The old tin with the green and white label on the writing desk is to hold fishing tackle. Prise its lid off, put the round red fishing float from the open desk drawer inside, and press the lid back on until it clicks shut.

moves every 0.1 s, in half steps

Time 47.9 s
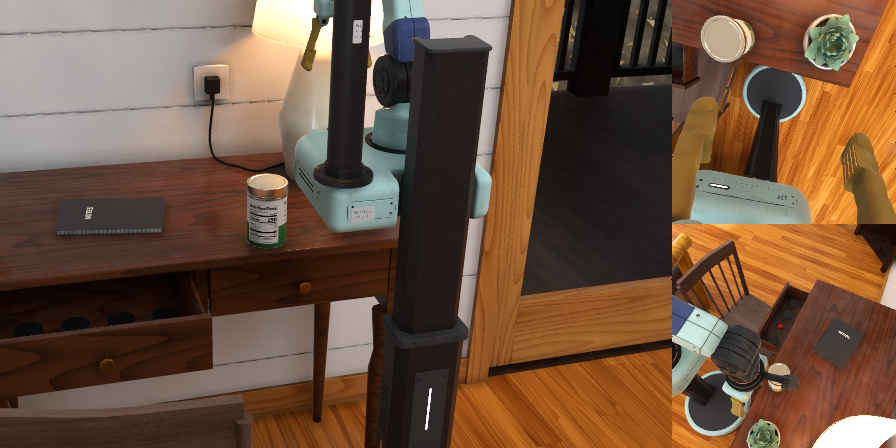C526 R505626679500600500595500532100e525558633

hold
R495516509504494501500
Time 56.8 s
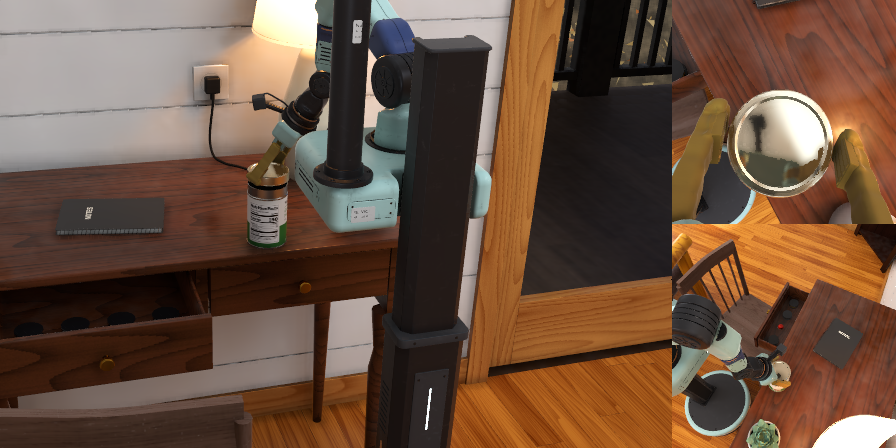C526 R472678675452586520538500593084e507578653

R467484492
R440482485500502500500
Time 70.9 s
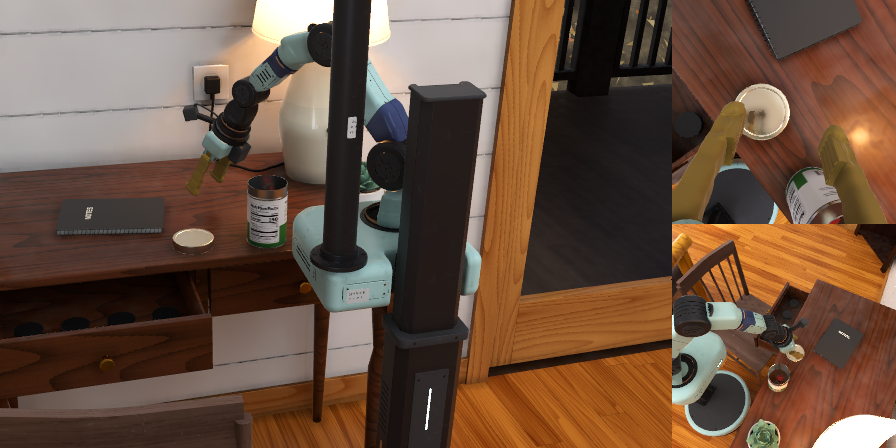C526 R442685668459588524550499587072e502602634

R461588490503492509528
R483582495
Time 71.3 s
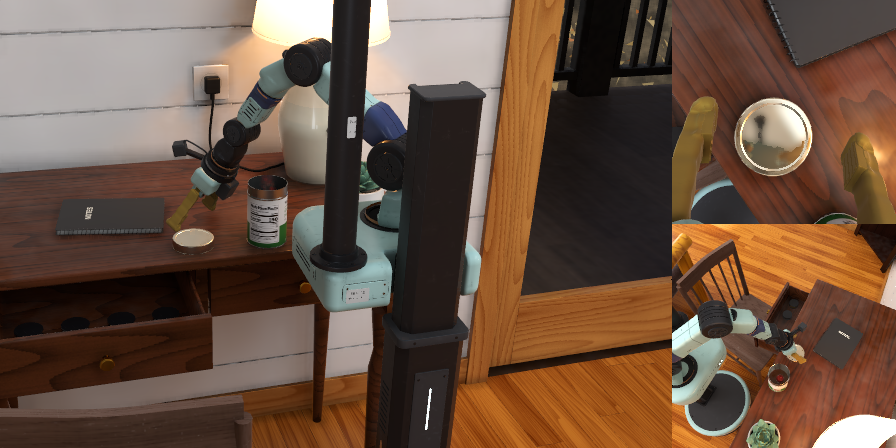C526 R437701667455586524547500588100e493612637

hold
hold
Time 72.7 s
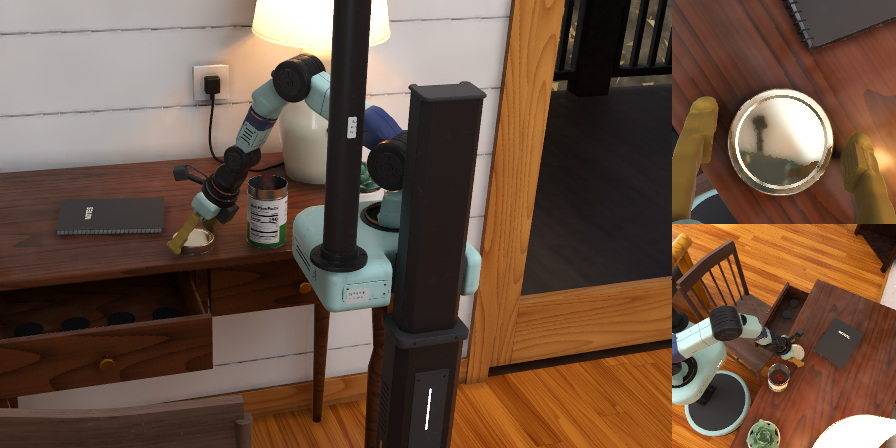C526 R437712666455586524547500588100e489619639

hold
hold
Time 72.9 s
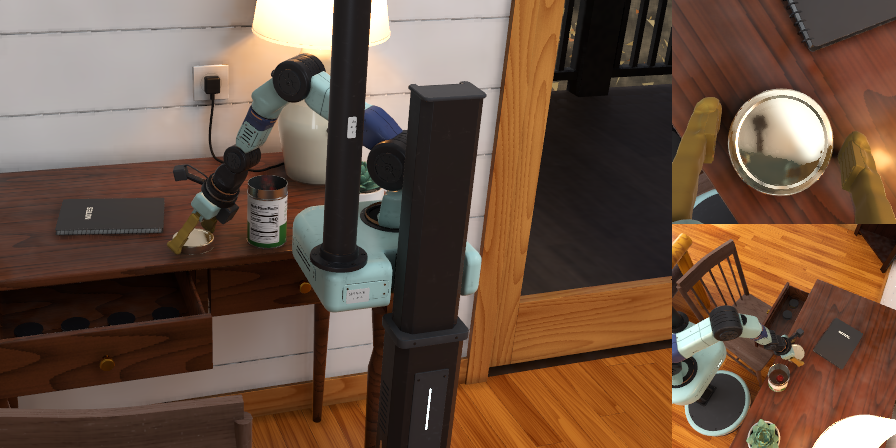C526 R437712666455586524547500588095e489619639

hold
hold
hold
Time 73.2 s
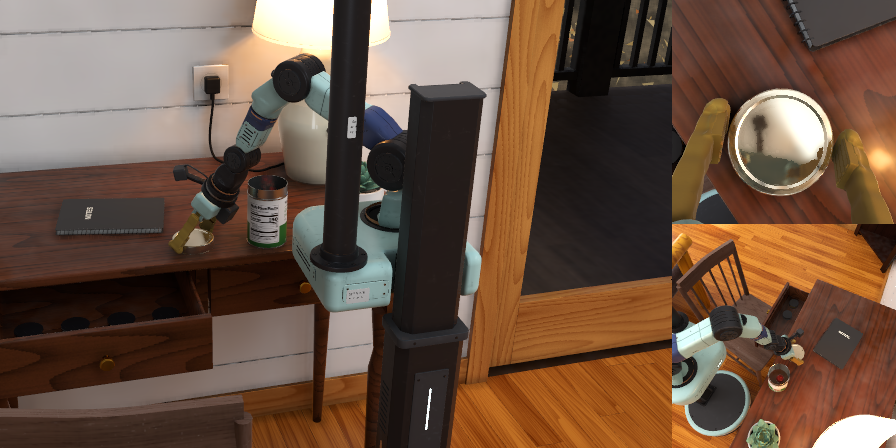C526 R437712666455586524547500588084e489619639

R499472502
R501440503
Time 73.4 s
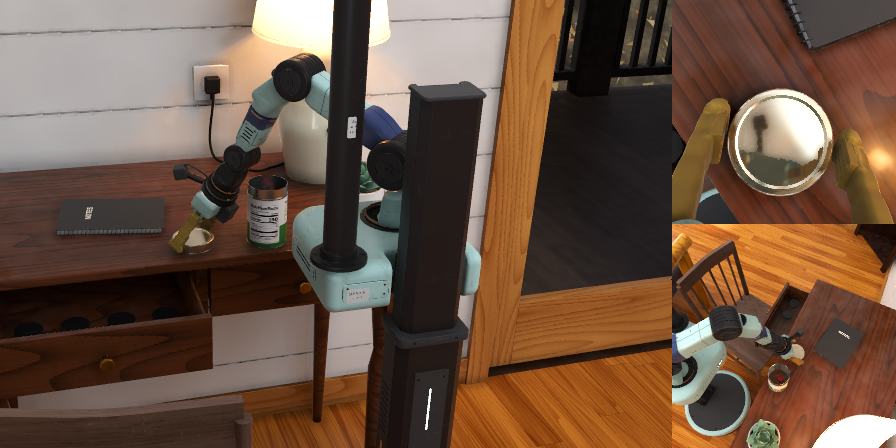C526 R437710667455586524547500588084e490617639

R502416501
R504404499
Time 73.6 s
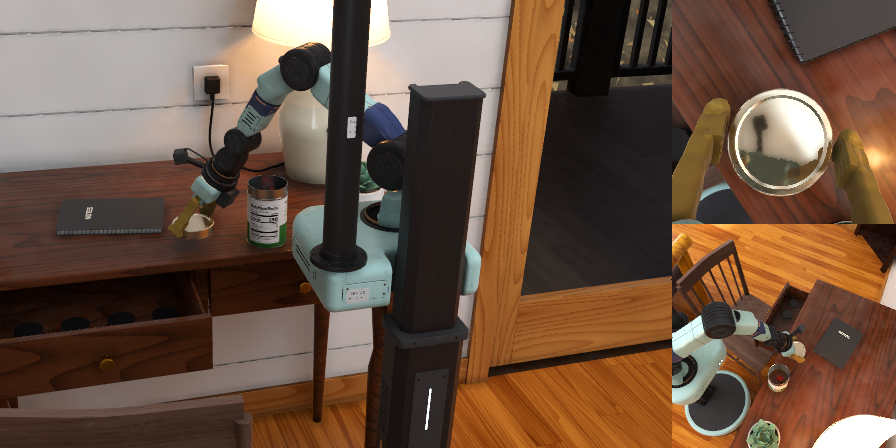C526 R437701667454586524547500588084e493612637

R514398502500502500500
R527402508500506500500
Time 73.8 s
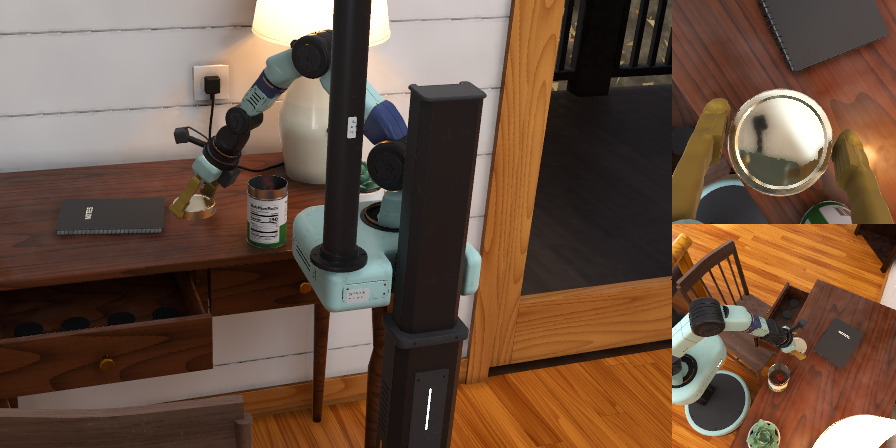C526 R438690667454586525547500588084e498605635

R550416514500510500500
R571432520501514498500
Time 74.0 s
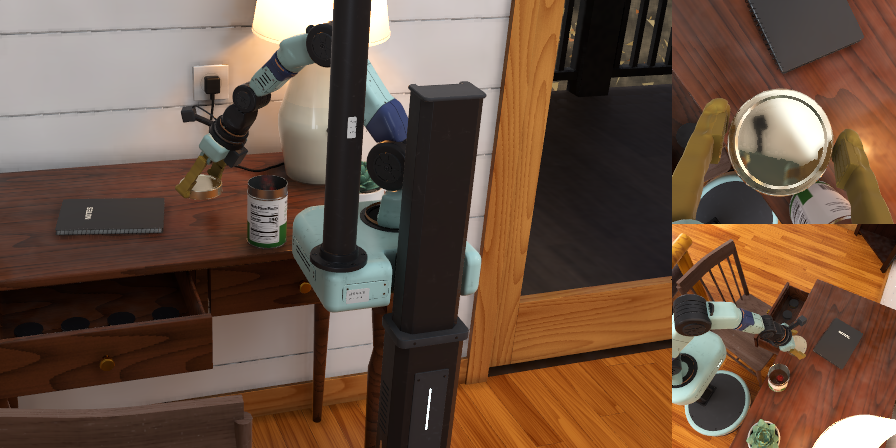C526 R443681668455585526550500587084e505600632

R589456523501520498500
R601480527499524497500
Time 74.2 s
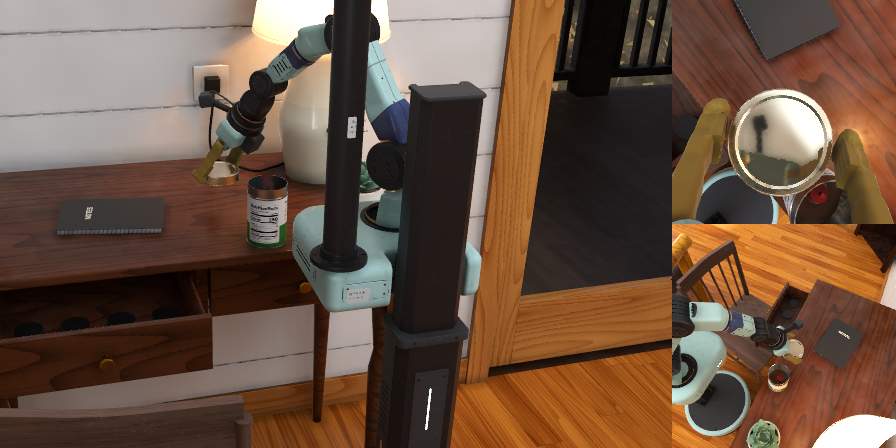C526 R452676670457585529556500583084e512596630

R601496527499526497500
R592506527501526498500
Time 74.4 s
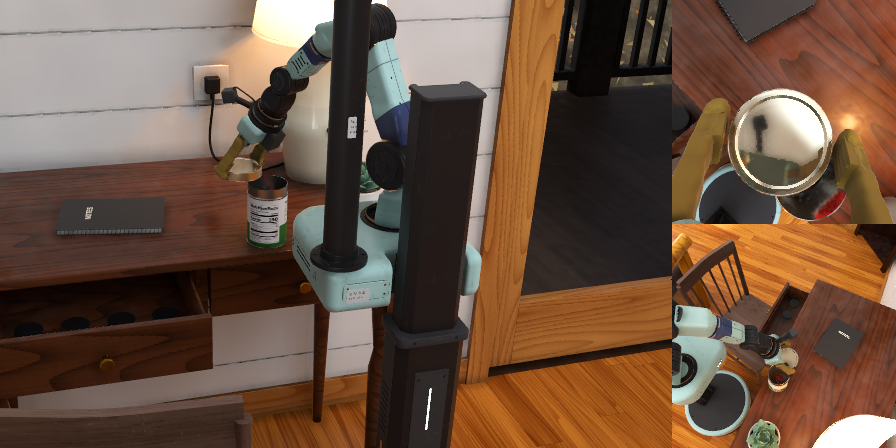C526 R462675673459586532563501578084e517593628

R571516520501520498500
R546522514501514498500
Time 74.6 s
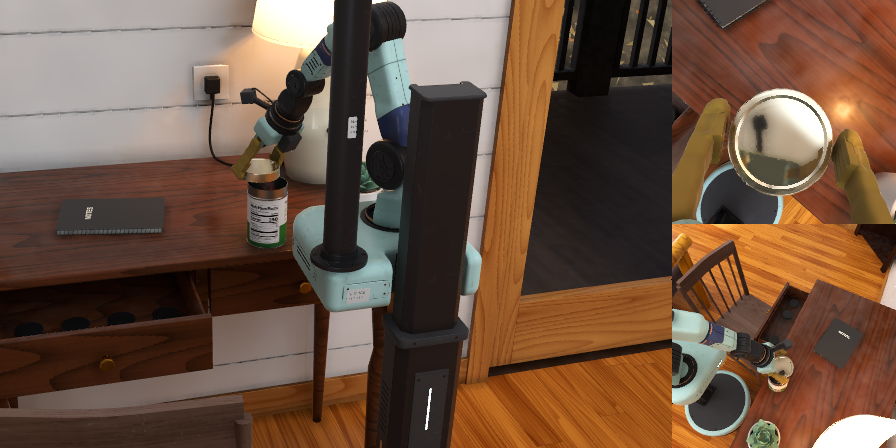C526 R470676675462585535568501573084e520592628

R524516510
hold
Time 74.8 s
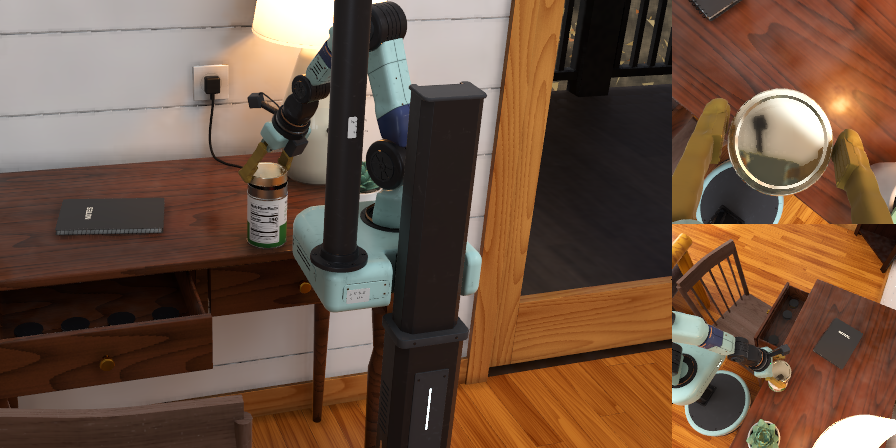C526 R472678676463585537571500571084e520593628

hold
hold
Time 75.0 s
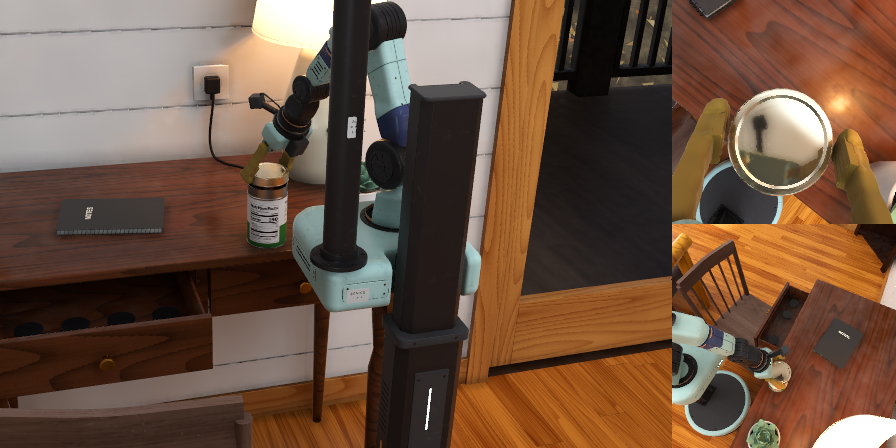C526 R473678676464586537571500571084e520593628

hold
R501506498
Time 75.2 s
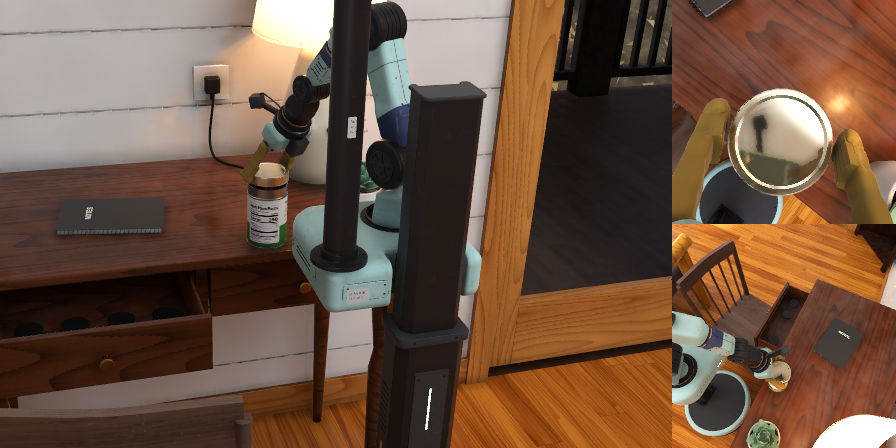C526 R473678676464586537571500571084e520593628

R501512498
R500516500
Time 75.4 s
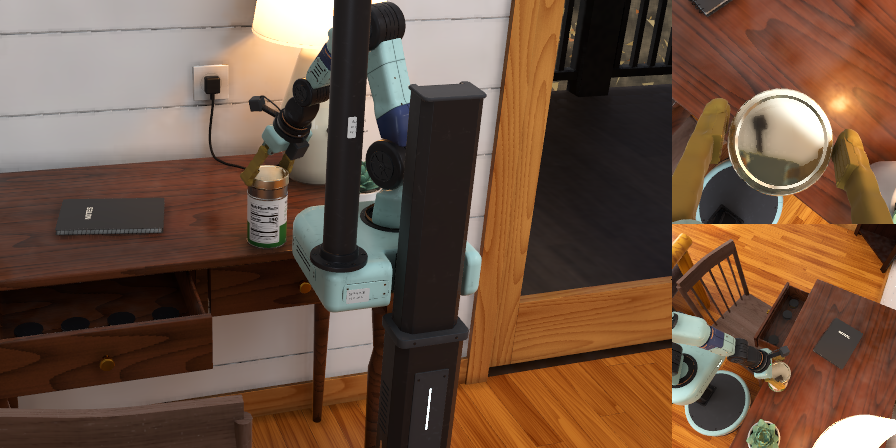C526 R473680676464586537571500571084e520593629

R500514500
R500508500
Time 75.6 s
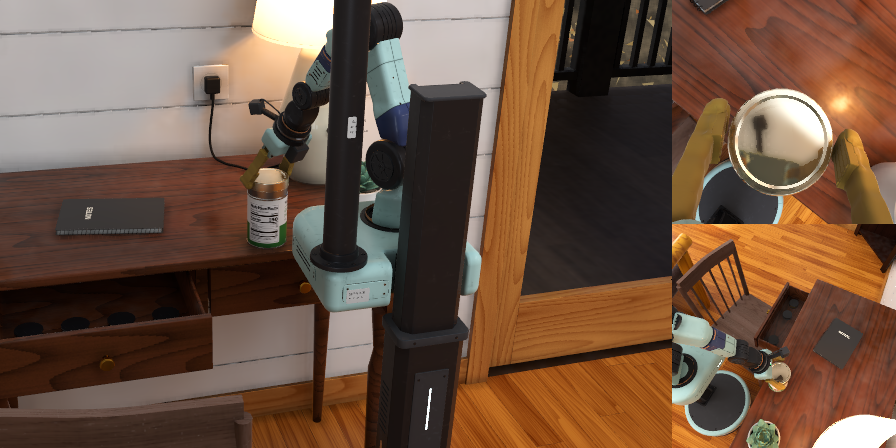C526 R473681676464586537571500571084e519593630

hold
hold
R500510500
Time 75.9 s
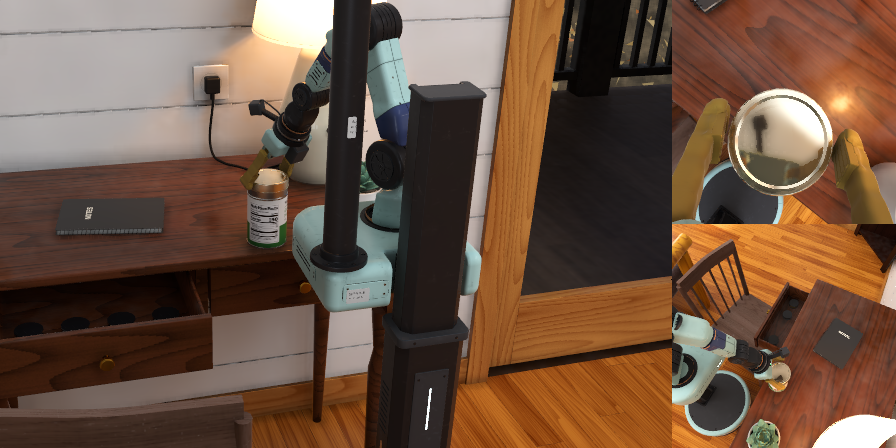C526 R473681676464586537571500571084e519593630

R500520500
R500524500
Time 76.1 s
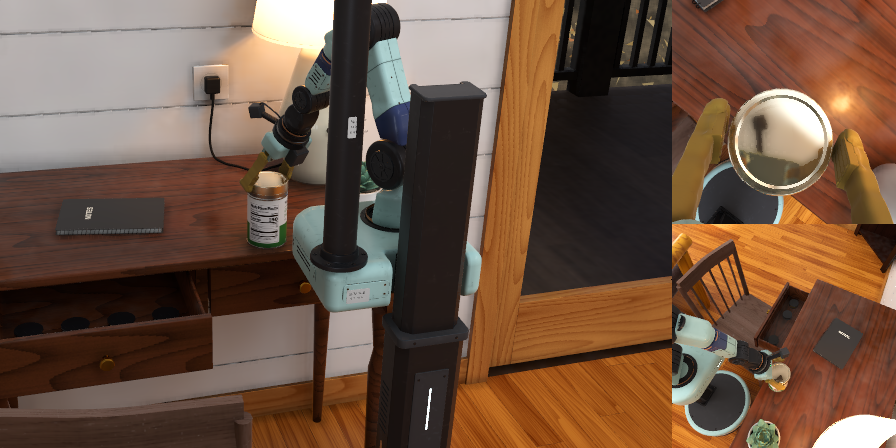C526 R473683676464586537571500571084e517594631

R500522500
R502522501
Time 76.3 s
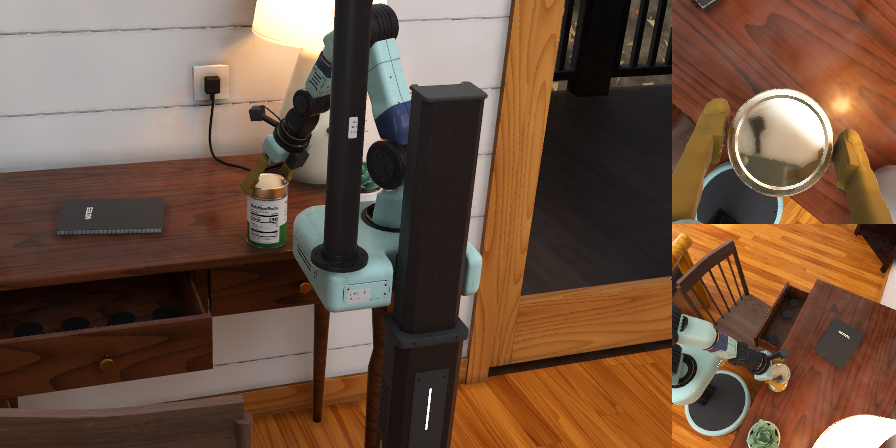C526 R473684676463585537570500571084e517594632

R500516500
R500504500
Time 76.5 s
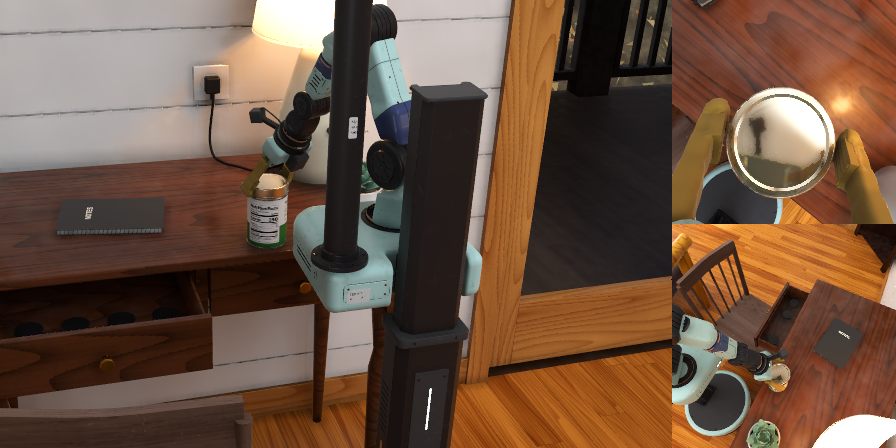C526 R473685676463585537570500571084e516595632

R500492500
R500488500
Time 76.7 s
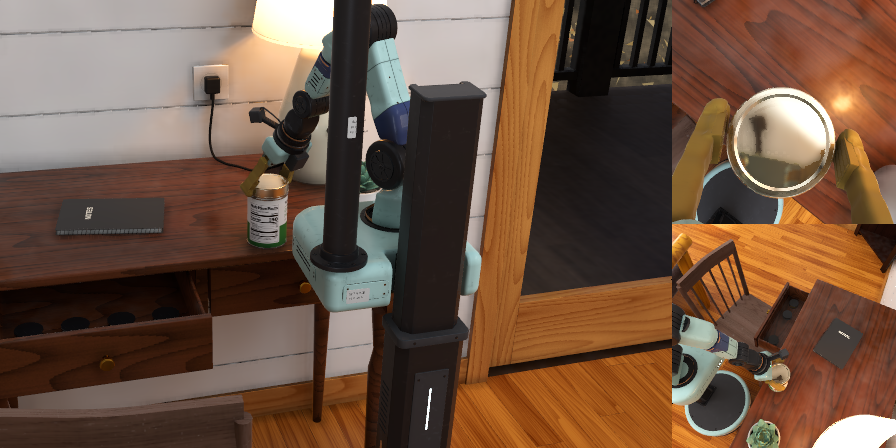C526 R473685676464586536571500571084e517594632

R500484500
hold
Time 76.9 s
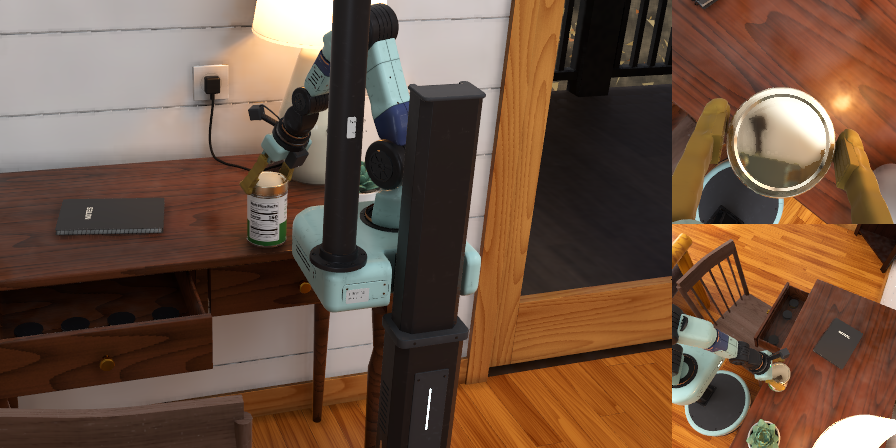C526 R473683676464586536571500571084e518594631

hold
hold
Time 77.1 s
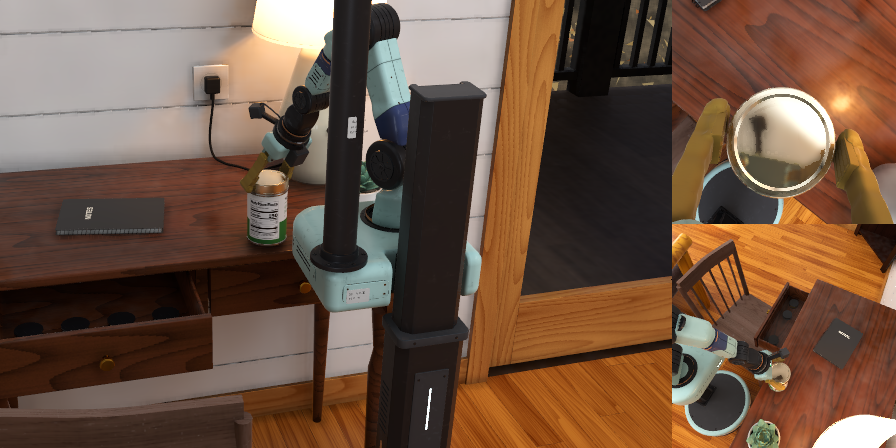C526 R473683676464586537571500571084e518594631

hold
hold
